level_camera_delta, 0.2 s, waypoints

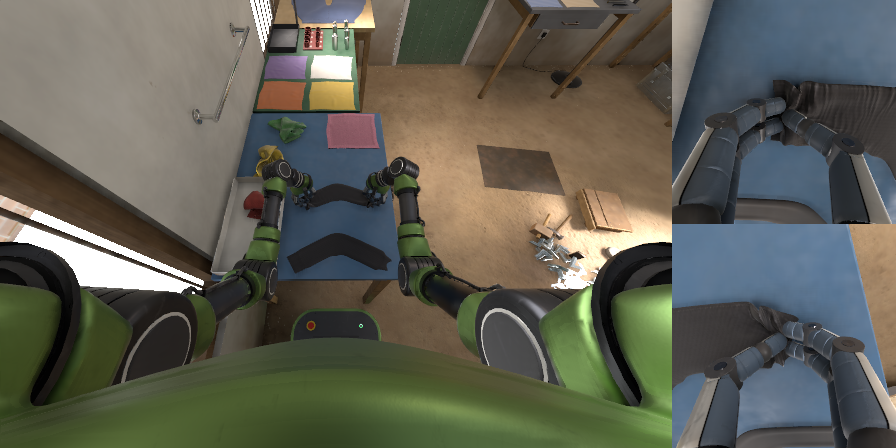R 158 799 515, 0 100 0, 91 0 -41, 0, tips 0 -6 142, 12 7 144, -12 8 145. L -130 799 510, 0 100 0, 88 0 48, 0, tips 0 7 143, 12 -7 145, -12 -7 145. Base. Head 0 63. Camera 1575, 0 89 45, 100 0 0

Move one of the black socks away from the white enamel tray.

R500491500500500500501t500504499i500496499m500496499 L500491500t500496499i500504499m500504499 B500500500 E501500
